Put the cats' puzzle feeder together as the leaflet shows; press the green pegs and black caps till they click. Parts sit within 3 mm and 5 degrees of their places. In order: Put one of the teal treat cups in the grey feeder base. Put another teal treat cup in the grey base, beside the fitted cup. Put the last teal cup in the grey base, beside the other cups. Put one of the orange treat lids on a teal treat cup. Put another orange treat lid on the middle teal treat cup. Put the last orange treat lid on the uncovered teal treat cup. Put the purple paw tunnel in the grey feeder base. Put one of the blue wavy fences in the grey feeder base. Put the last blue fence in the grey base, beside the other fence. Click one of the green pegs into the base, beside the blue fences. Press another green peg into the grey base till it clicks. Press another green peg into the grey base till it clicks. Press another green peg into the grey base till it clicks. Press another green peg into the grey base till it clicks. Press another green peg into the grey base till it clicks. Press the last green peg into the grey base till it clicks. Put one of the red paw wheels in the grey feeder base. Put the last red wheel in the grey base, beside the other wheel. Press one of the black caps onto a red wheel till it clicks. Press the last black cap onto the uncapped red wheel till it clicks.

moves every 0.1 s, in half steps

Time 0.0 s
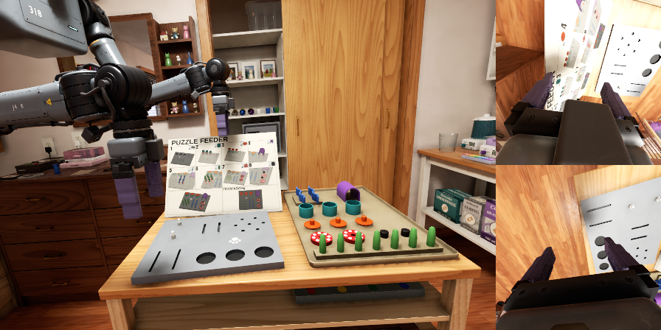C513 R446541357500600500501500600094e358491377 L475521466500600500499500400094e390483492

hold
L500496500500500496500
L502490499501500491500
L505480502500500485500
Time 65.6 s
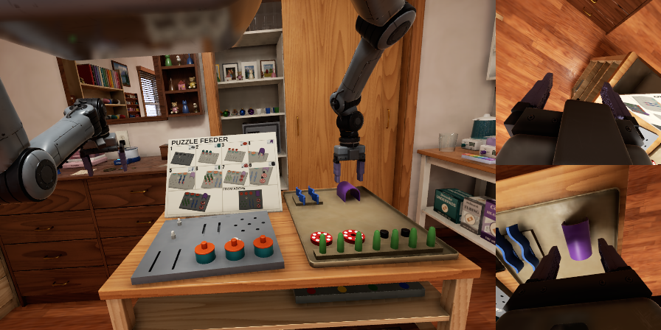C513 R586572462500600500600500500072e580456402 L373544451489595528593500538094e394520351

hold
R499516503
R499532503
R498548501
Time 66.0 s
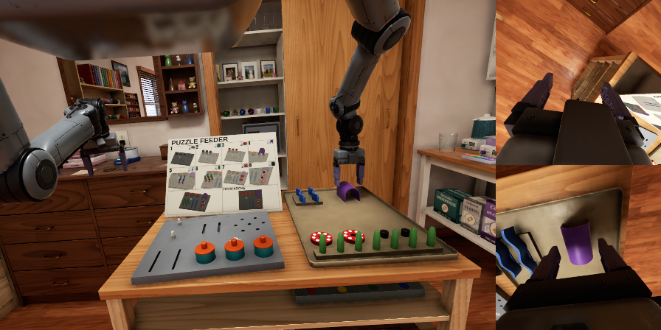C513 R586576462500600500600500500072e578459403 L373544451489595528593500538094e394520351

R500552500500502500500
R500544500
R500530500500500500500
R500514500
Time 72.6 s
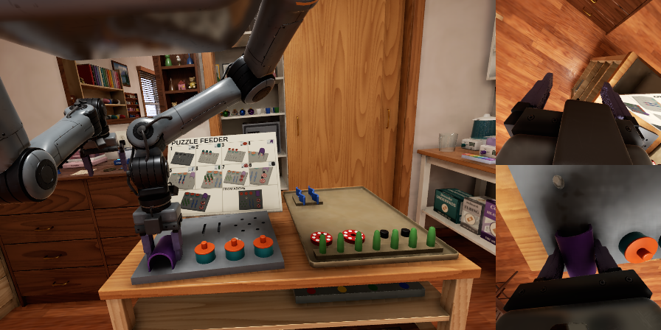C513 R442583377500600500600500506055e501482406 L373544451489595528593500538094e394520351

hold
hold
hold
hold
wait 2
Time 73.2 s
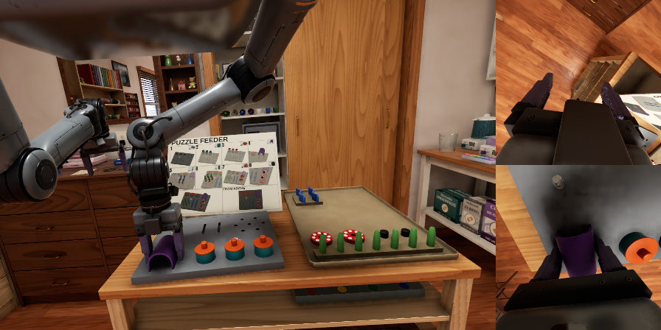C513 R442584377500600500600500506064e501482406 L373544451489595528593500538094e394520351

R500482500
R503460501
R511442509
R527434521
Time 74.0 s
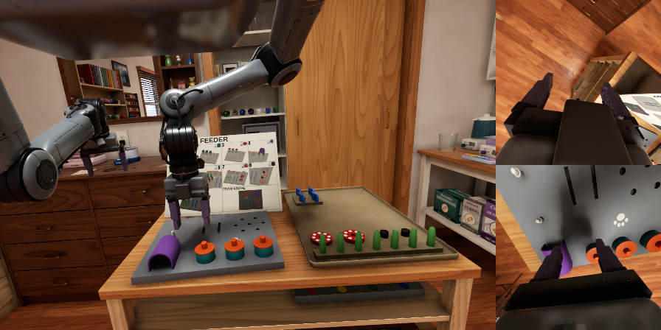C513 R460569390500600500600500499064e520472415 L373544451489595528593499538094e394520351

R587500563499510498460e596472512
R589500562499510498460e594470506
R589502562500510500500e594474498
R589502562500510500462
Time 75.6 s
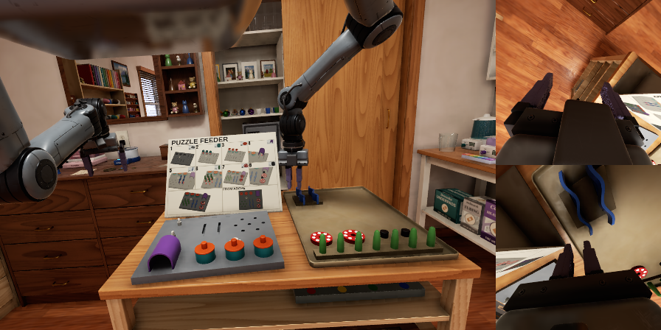C513 R535569449500600500595500469022e575455406 L373544451489595528593500538094e394520351

R544508579500506500500
R534518563502506499500
R520528536502504499500
R506528513
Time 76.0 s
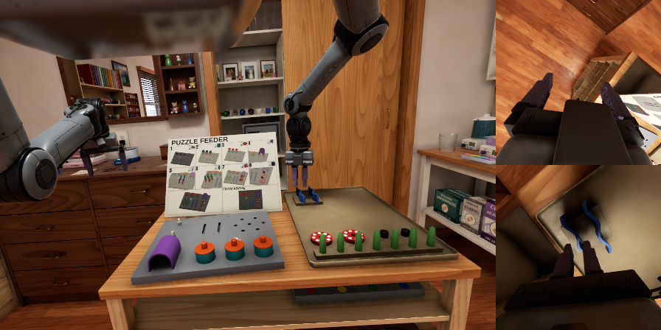C513 R541574461500600500594500465022e569458409 L373544451489595528593500538094e394520351

R501520502
hold
hold
hold
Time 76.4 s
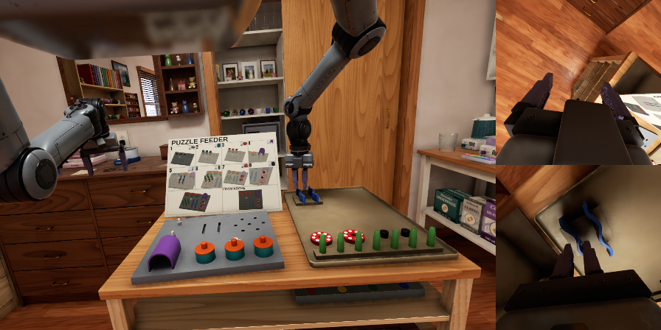C513 R541575461500600500594500466022e568459409 L373544451489595528593500538094e394520351

R500510500
R501522502500502500500
R500532500
R498536501
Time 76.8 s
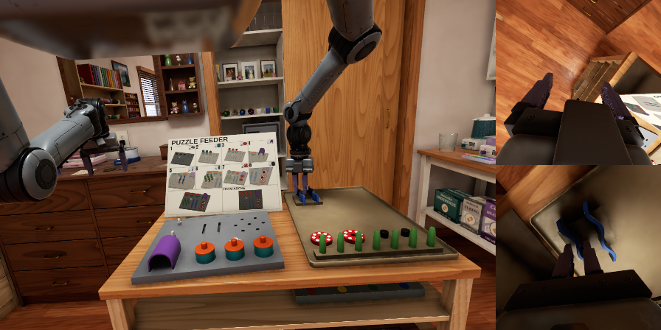C513 R541580461500600500594500465022e566462409 L373544451489595528593500538094e394520351

R500530500
R500520500
R500510500
hold
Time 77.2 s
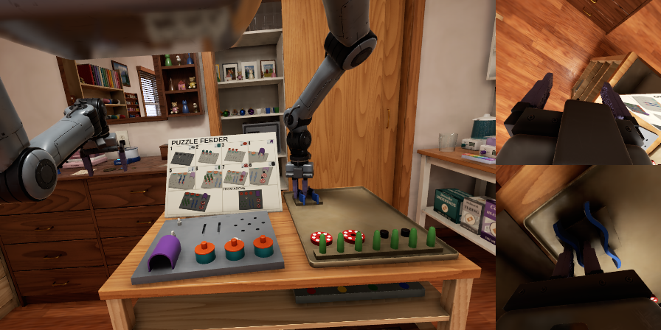C513 R541584461500600500594500465022e563465409 L373544451489595528593500538094e394520351

hold
R500500500500500500478
hold
hold
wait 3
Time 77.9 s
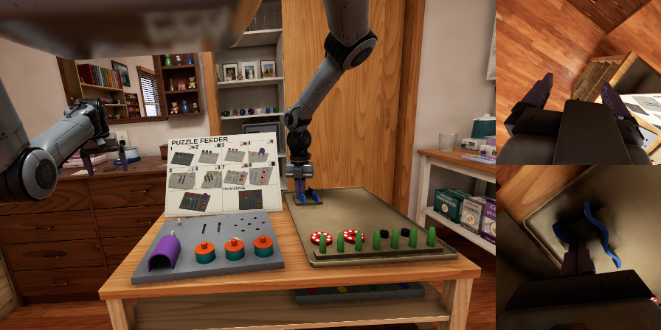C513 R541584461500600500594500465006e563466409 L373544451489595528593500538094e394520351

hold
hold
hold
hold
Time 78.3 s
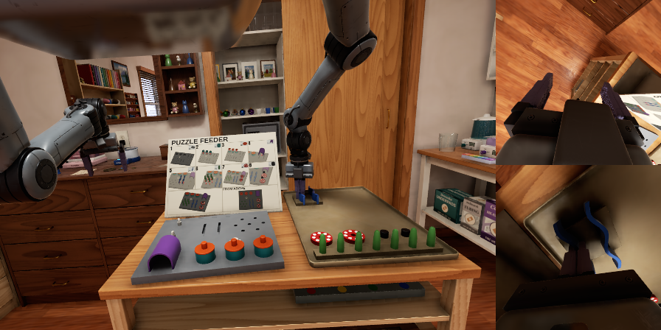C513 R541584461500600500594500465006e563465409 L373544451489595528593500538094e394520351

R500482500
R499462498
R496444489e532458496
R490440469e543452489
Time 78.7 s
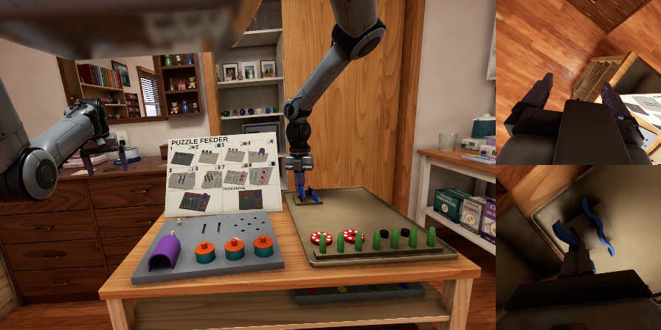C513 R540575459500600501594500465005e568460409 L373544451489595528593499538094e394520351

R482458436498498501500
R472482410
R459496404500498500500
R448500409
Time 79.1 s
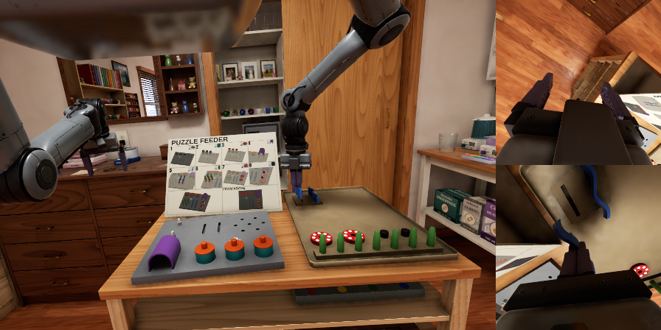C513 R533571440500600501594500466005e578456404 L373544451489596528593499538094e394520351

R432500425498498501500
R418502438498496501500
R406502454e453514530
R401500466500498500500e436514537
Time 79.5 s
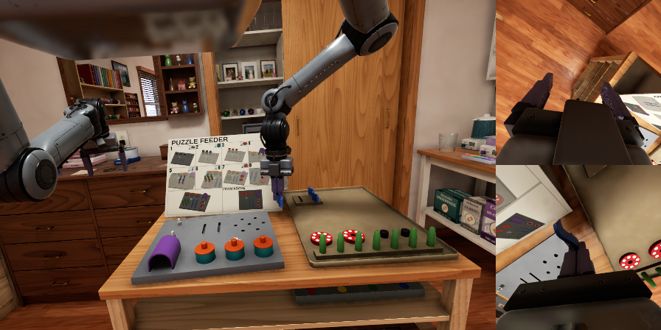C513 R514571428500600500595500468005e573458406 L373544451489595528593500538094e394520351

R399498473500498500500
R397500474498498501500
R397500474500498500500
R397500474500498500500
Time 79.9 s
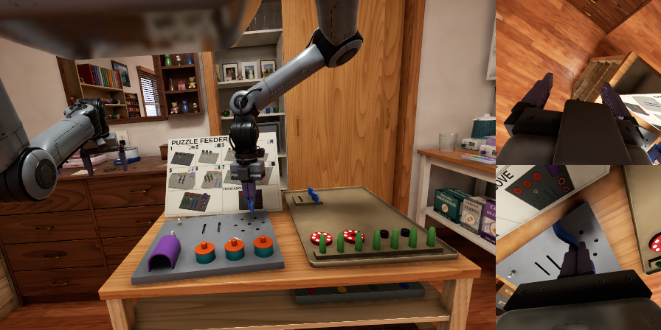C513 R492571422500600500595500469005e557463413 L373544451489595528593500538094e394520351

R397500474500498500500
R399500473500498500500e407514519
R399500473500496500500
R402504474
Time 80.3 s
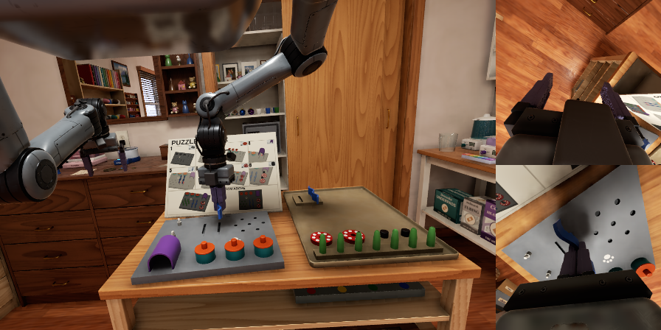C513 R469571416500600500596500472006e537467417 L373544451489595528593500538094e394520351

R420520479
R445538484
R472540492
R491532499
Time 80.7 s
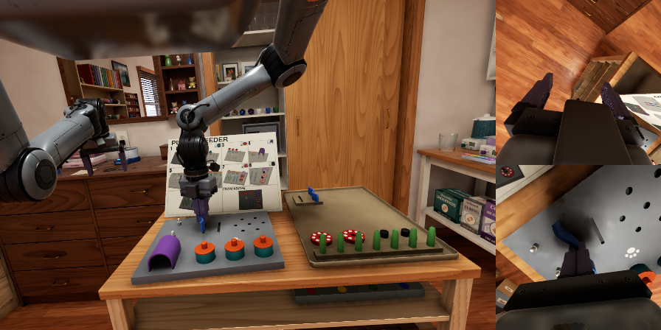C513 R459579413500600500596500472005e523473415 L373544451489595528593500538094e394520351

R501516502
R502504499
hold
R500500500
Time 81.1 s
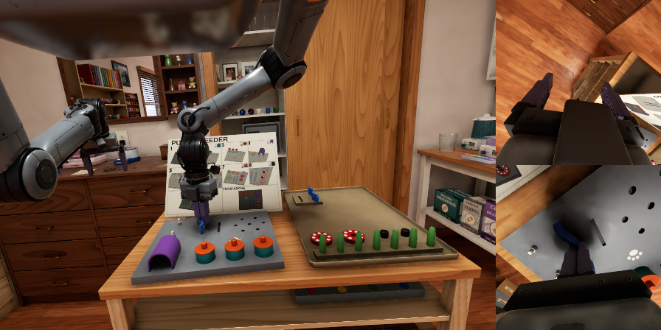C513 R459580413500600500596500472005e523474415 L373544451489595528593500538094e394520351

hold
R500502500500502500500
R500506500500504500500
R500508500500504500500
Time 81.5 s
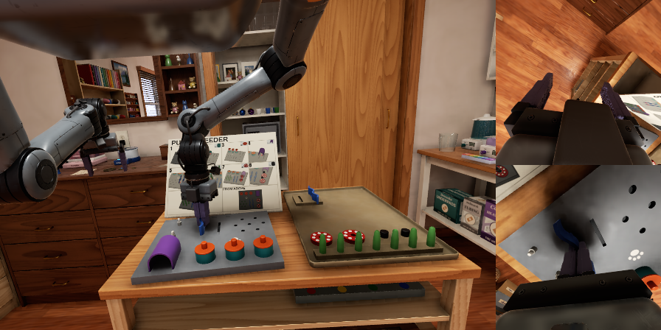C513 R459581413500600500595500470005e523475414 L373544451489595528593500538094e394520351

R500510500
R500512500
R500512500
R500508500
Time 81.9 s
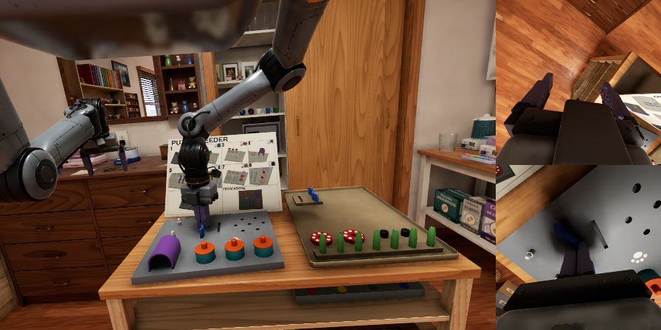C513 R459583413500600500595500470006e522476414 L373544451489595528593500538094e394520351

hold
R500502500
hold
hold
R500502500500500500510
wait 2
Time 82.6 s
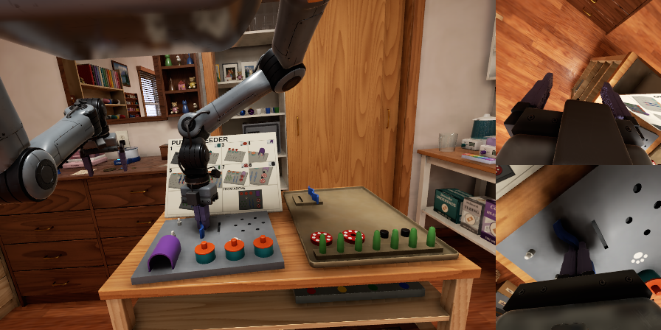C513 R459583413500600500595500470006e522476414 L373544451489595528593500538094e394520351

R500502500500502500500
hold
hold
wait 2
R500482500
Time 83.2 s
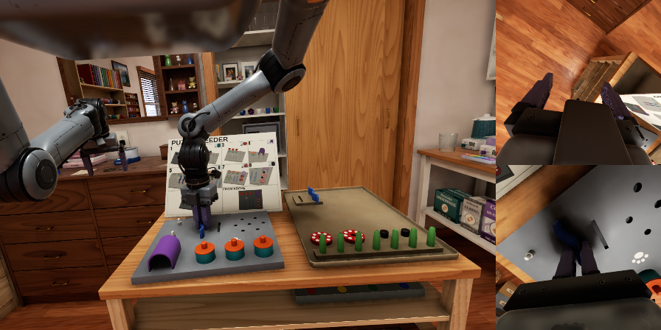C513 R459583413500600500595500469016e522476414 L373544451489595528593500538094e394520351

R504464501
R517448507
R536442514
R563458526e563460514
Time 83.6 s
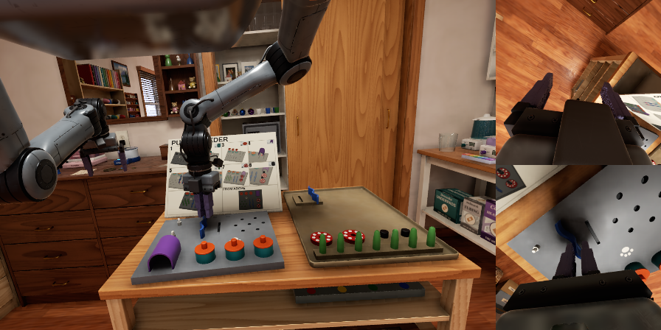C513 R462573415500600500595500469016e528470416 L373544451489595528593499538094e394520351

R586482534
R597496537500502500500
R600500538500502500506
R599500540
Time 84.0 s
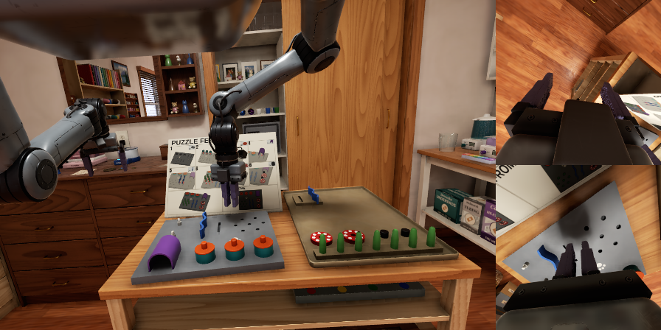C513 R483571423500600500595500468016e547465416 L373544451489595528593499538094e394520351

R596500539
R598502538500502500500
R598500538e565474480
R598500538500502500500
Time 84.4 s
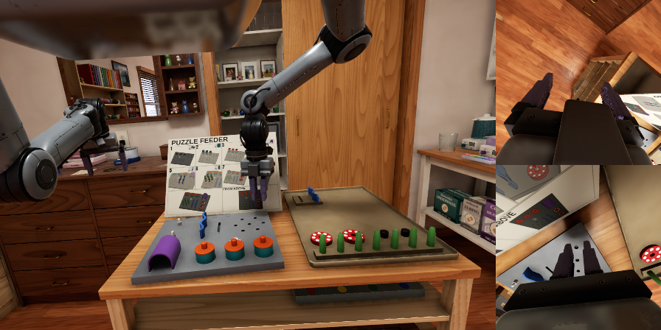C513 R505571431500600500595500468022e563460411 L373544451489595528593499538094e394520351

R597500541
R597500541
R594500546500502500500
R590500552
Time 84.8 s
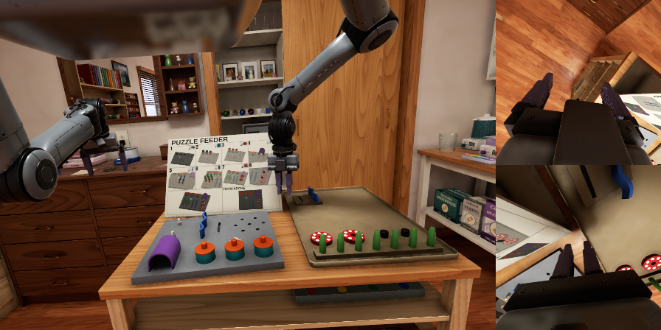C513 R526571441500600500594500466022e574457406 L373544451489595528593499538094e394520351

R587500557
R584500562500502500500
R580500563
R570504558
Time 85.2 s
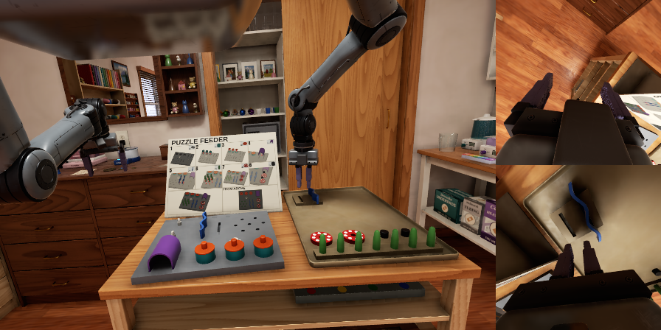C513 R545571454499600500594500465022e576456404 L373544451489595528593499538094e394520351

R557510547
R532520528
R511524509e484510509
R501518502
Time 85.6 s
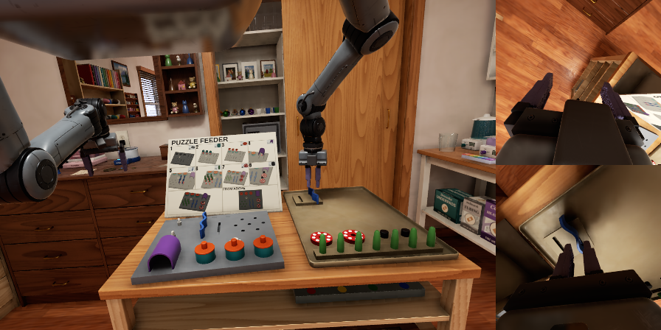C513 R553575460500600500594500466022e573458406 L373544451489595528593500538094e394520351

hold
hold
hold
R500510500
